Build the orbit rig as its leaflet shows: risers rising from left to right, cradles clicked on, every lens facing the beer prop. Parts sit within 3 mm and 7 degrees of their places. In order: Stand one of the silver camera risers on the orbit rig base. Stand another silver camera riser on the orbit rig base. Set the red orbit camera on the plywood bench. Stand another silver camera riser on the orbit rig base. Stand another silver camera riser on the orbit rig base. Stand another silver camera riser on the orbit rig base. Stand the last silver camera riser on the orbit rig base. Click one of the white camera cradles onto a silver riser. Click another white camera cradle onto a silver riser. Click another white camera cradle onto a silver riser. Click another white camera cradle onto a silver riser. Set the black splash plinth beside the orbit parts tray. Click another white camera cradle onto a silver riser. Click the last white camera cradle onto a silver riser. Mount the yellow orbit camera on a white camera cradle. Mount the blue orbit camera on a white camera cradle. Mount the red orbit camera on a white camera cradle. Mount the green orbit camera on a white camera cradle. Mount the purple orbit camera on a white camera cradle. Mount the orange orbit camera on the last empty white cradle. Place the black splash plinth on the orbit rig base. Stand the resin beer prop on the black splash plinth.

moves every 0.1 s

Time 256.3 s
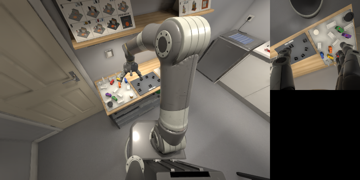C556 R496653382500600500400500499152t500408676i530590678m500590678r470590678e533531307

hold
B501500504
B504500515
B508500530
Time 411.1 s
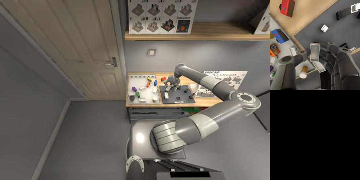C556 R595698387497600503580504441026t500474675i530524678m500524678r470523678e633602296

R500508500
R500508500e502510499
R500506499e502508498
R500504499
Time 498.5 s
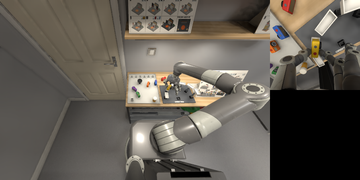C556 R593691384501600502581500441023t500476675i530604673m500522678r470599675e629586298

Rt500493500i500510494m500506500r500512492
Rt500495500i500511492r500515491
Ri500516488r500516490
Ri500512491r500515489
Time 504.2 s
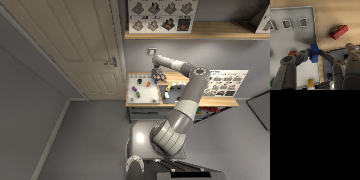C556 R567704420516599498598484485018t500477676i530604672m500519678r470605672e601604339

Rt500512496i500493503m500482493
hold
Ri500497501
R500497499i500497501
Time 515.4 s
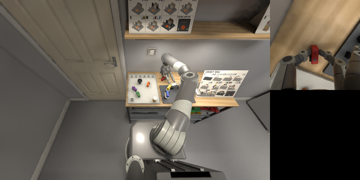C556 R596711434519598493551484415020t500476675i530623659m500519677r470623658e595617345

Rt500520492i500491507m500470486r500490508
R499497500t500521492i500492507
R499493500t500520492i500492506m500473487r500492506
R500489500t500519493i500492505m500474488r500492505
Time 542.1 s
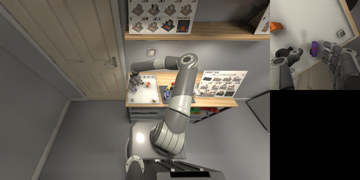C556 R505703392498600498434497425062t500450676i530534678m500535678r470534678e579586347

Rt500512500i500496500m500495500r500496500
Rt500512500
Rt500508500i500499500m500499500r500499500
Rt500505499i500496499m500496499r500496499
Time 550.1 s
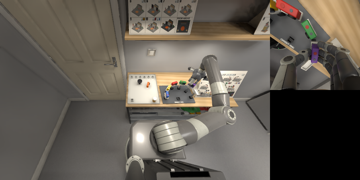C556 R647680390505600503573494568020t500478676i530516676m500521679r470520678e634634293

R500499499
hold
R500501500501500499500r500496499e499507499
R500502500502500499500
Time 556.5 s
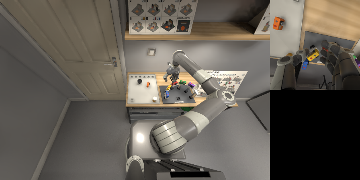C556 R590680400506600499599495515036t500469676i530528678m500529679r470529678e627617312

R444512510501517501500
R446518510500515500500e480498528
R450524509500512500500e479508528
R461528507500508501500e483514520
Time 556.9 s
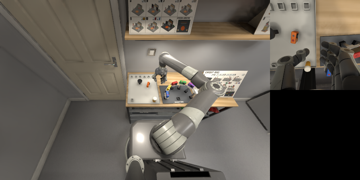C556 R566689404505600497599494491036t500469676i530528678m500529679r470529678e618616325

R475529504501504501500e490517511
R487526502e494518506
R494518501e498515501
R499509500
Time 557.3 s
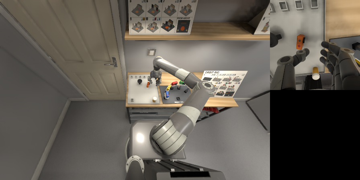C556 R558700406505600497599495487036t500469676i530528678m500529679r470529678e614623329

hold
R501500500
R500500500
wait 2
R501499500500501500500
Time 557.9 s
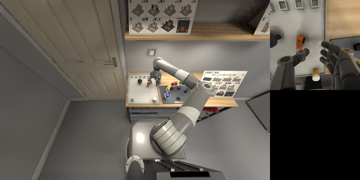C556 R558701406505600498599495487036t500469676i530528678m500529679r470529678e614624329

hold
R500500500t500497501i500505502m500503500r500505501
Rt500482505i500521504m500518504r500520504
Rt500459506i500558500m500536504r500557500
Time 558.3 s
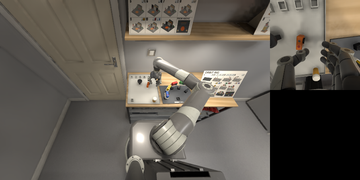C556 R558701406505600498599495487044t500466677i530534680m500533680r470534680e614624329

Rt500445500i500581484m500551500r500581485
Rt500453496i500573476m500546496r500574476
hold
Rt500486495i500519487r500519486
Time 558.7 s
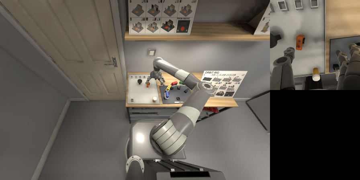C556 R558701406505600498599495487150t500414678i530617663m500586680r470618663e614624329

Rt500493497i500507494
Rt500496498i500504497r500503497
R498496500r500503497
R494489501500501500500
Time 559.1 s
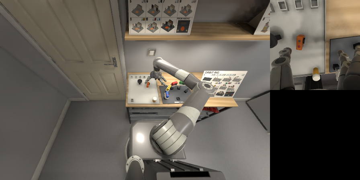C556 R558700406504600498599495487152t500408676i530625657m500590679r470622660e614623329

R486488503500503500500t500508500m500492500
R477495504501507500500t500512500m500489499e489493514
R473503505501509499500t500512500m500489499e486498516
R473509505501508499500t500510499m500490499e485501516
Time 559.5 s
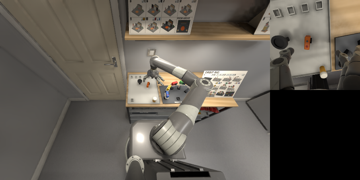C556 R549698407505600498597495477138t500418676i530625657m500579678r470621660e609619334

R479513504501506500500t500508500m500489500e488505513
R488515502500503500500t500507500m500488500e492509506
R494510501500501501500t500506500m500488500
R498506500t500507500m500488500
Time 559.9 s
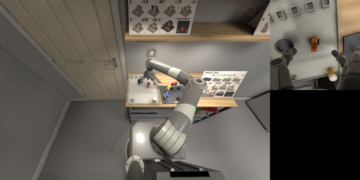C556 R542704408505600498596495472116t500426676i530625657m500566678r470621660e605623337

Rt500507499m500488500
R500499500t500508499m500488500
Rt500508499m500488500
Rt500509500m500488500
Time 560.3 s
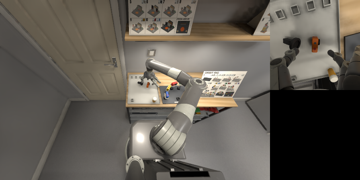C556 R542704408505600498596495472094t500435676i530625657m500552678r470621660e605623337

Rt500509500m500488500
Rt500510500m500488500
Rt500510500m500488500
Rt500510500m500488500
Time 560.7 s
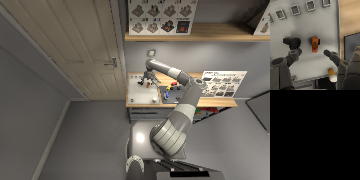C556 R542704408505600498596495472070t500445676i530625657m500538678r470621660e605623337

Rt500512500m500495500
Rt500512500m500495500
Rt500512500m500498500
Rt500512500
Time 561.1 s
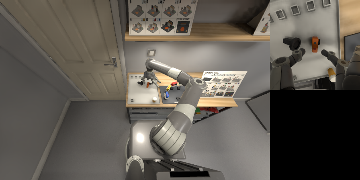C556 R542704408505600498596495472051t500457676i530625657m500531678r470621660e605623337

R501503500t500501500m500497500r500503497
R501508500t500507499i500498502m500487497r500501499
R500513500t500505500i500499500m500500501r500503497
R500515500t500505500m500503500
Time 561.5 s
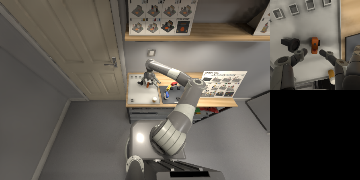C556 R542708408505600498596495472036t500464675i530624658m500523677r470620661e605625337

R500514500t500501500i500501499m500506501
R500511500t500502500i500505496m500503500r500505496e499509500
R500507500i500505496e499508500
R500503500
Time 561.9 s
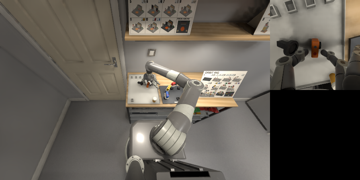C556 R543712408505600498596495472040t500466676i530624657m500529678r470623658e605628337

R500501500
hold
hold
Rt500507500m500493500
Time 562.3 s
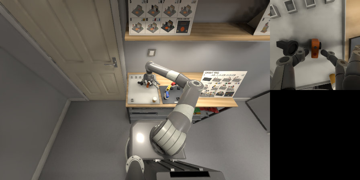C556 R543713408505600498596495472039t500467676i530623658m500529678r470625657e605629337

Rt500511500m500489500
Rt500511500
Rt500505499i500500499m500493498r500498502
Rt500512496i500497502m500482493r500495504
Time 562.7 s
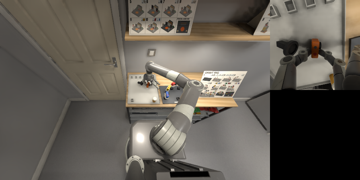C556 R543713409505600498596495472021t500476676i530622660m500520678r470624657e605629337

Rt500516494i500493505m500475489r500493506
R500499500t500517493i500493506m500475489r500493506
R500496500i500495504m500475489r500492506
R500491500t500517493i500497502r500492506
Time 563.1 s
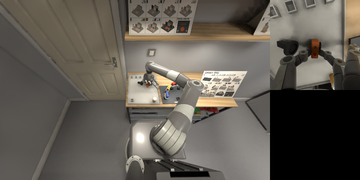C556 R542712408505600498596495472018t500478675i530612667m500519677r470615665e605628337

R500488500i500497502r500492506
R500487500i500497502r500492505
R500489500i500497502r500492505
R500493500e500499500
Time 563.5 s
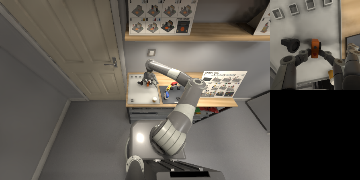C556 R543707409505600499596495472018t500478675i530608670m500519677r470606671e605624337

Ri500497502r500494503
hold
Rt500516494r500495503
Rr500495503
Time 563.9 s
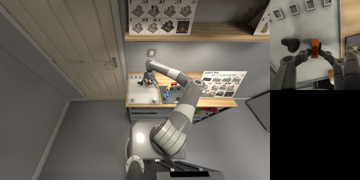C556 R542707409505600498596495472018t500478675i530606671m500519677r470601674e605625337

hold
Rr500498501
hold
hold
R501486499
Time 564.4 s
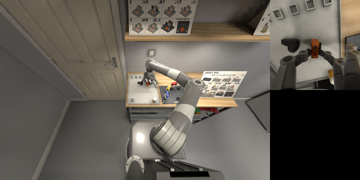C556 R542707408505600498596495472018t500478675i530606672m500519677r470598676e605625337

R502470499500501500500
R510457497500503500500e508471496
R519452494500506500500e513467488
R532457490500513500500e519466480
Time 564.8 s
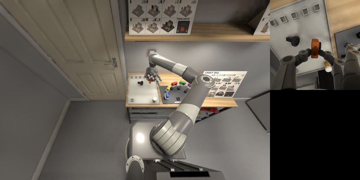C556 R549687407505600499593495464018t500478675i530606672m500519677r470598676e609613334

R543467486499521500500e523471474
R550479484499528500500e524475470
R552489483499533500500e523479468
R552493483499536500500e520479468
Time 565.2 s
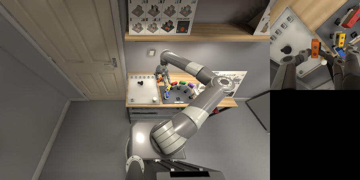C556 R570680399503600497568495427018t500478675i530606672m500519677r470598676e620602321

R551492484500538500500e517477468
R551493484500540499500e514478469
R551493483499542499500e511478470
R550493484499543500500e508478472
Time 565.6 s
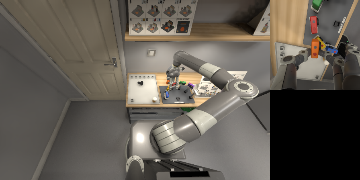C556 R593677392501600495511495401018t500478675i530606672m500519677r470598676e627592306

R548493484500543500500e506478473
R549493484499543499500e503478475
R549493484499542499500e502481477
R548493485500541500500e501483478
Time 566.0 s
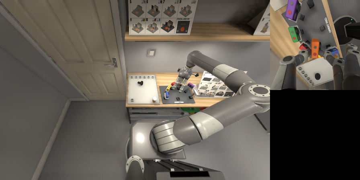C556 R615674385498600495447495415018t500478675i530606672m500519677r470598676e629583294

R549493484500540500500e500484480
R551493483499538499500e500487482
R552493483499536499500e500489485
R552495483499533499500e500492487
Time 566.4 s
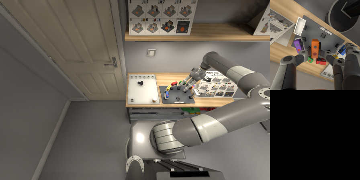C556 R638671378496600496409495459018t500478675i530606672m500519677r470598676e629577286

R552498483500529500500e502498489
R545505485500522500500e504505492
R536513488500515499500
R521517493500508499500
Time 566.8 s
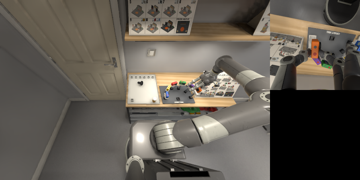C556 R656675372495600498401494489018t500478675i530606672m500519677r470598676e630579283

R509516497500503499500
R502509499
R500502500
hold
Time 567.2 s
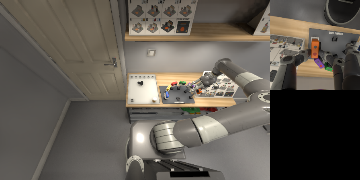C556 R658678371495600498401495491018t500478675i530606672m500519677r470598676e631581283

R500499500500500500500
hold
hold
R499500500
hold
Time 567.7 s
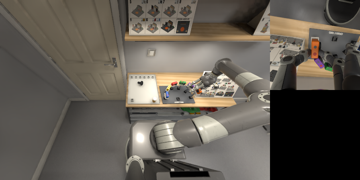C556 R658678371495600498401495491018t500478675i530606672m500519677r470598676e631581283

hold
R500500501498501500500
R499500502497501500500
R498501502497500500500
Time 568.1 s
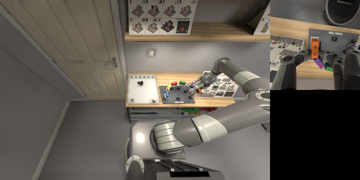C556 R657678372495600495401495492018t500478675i530606672m500519677r470598676e631581285

R499502500497500500500t500517494m500476490r500499500
R500503499
R500503500
R500503499t500516494r500498501
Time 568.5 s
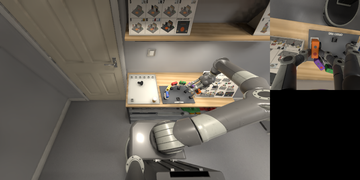C556 R657680372495600493401494492018t500478675i530606672m500519677r470597676e631582287

R500503500
R500503500t500515494m500477491
hold
hold
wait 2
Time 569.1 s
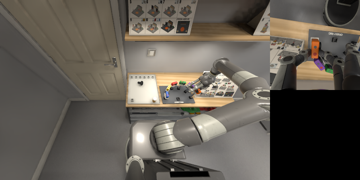C556 R657680372495600493401494492018t500478675i530606672m500519677r470595677e631582287

R500500499
R500497499
R500495500
R500494500
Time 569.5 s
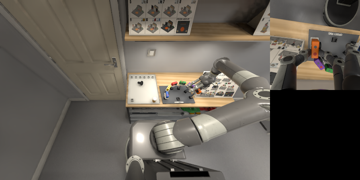C556 R657678372495600493401494492018t500478675i530606672m500519677r470595677e631581287

Rt500514494m500478491
Rt500514495
Rm500479492
hold
hold
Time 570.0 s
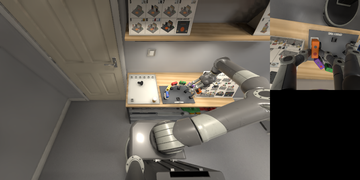C556 R657678372495600493401494492018t500478675i530606672m500519678r470595677e630581287

R499499501
R500499500
hold
hold
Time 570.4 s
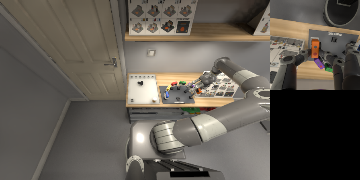C556 R657678372495600493401494492018t500478675i530606672m500519678r470595677e630581287

hold
R500501500499500501500
R500502500
R500503501499500501500t500513495m500480492
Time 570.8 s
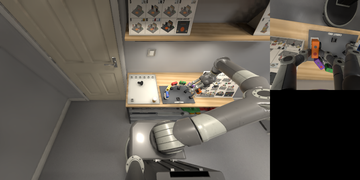C556 R657679372494600492401493492018t500478675i530606672m500519678r470595677e630581287

R500503500
R500504500
R500504500
hold
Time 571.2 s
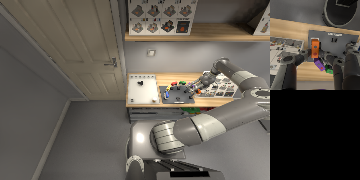C556 R658680372493599492401493492018t500478675i530606672m500519678r470595677e631583288

hold
hold
hold
R500500500
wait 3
R500502500e502504498
R500504500
